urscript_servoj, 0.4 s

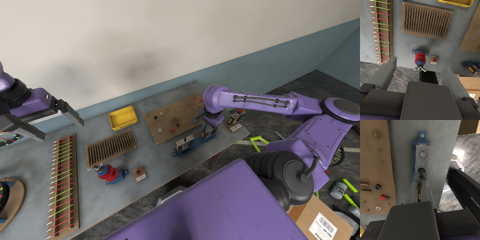R joints 109 89 70 142 -55 -108 162, 328 -284 118, 0 0 -100, -96 -27 0, 9. L joints 161 35 36 107 -11 -96 69, 442 201 312, 0 0 -100, 0 -100 0, 94. Torso joints 742. Base. Head -27 55. Camera 114 -33 619, 52 -26 -82, -45 -89 0
servoj([1.9053, 1.5539, 1.2263, 2.4828, -0.9649, -1.8932, 2.8296]) # right
rq_move(230) # right
servoj([2.8111, 0.6119, 0.6278, 1.8641, -0.1862, -1.6784, 1.1966]) # left
rq_move(0) # left
set_torso([0.742])
set_base([0.000, 0.000, 0.0000])
set_head([-0.4700, 0.9535])

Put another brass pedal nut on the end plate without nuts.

servoj([1.9041, 1.5536, 1.2241, 2.4829, -0.9689, -1.8902, 2.8339]) # right
rq_move(189) # right
set_base([0.000, 0.000, 0.0003])
